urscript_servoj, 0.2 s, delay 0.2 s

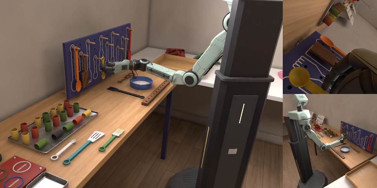R joints -54 22 76 -98 44 11, 402 690 162, 50 87 0, -87 50 0, 11, tips 19 40 148, 31 70 150, 8 70 150, -13 51 67. Torso joints 638. Base. Camera -1281 648 744, 90 -11 -42, -10 -99 5
servoj([-0.9407, 0.3890, 1.3221, -1.7149, 0.7632, 0.2004])
rq_move(231)
set_thumb([0.019, 0.040, 0.148])
set_index([0.031, 0.070, 0.150])
set_middle([0.008, 0.070, 0.150])
set_ring([-0.013, 0.051, 0.067])
set_torso([0.638])
set_base([0.000, 0.000, 0.0000])

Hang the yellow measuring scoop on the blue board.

servoj([-0.9465, 0.4664, 1.1985, -1.6698, 0.7518, 0.1366])
rq_move(255)
set_thumb([0.021, 0.056, 0.143])
set_index([0.029, 0.062, 0.147])
set_middle([0.008, 0.064, 0.147])
set_ring([-0.013, 0.050, 0.068])
set_base([0.000, 0.000, 0.0002])
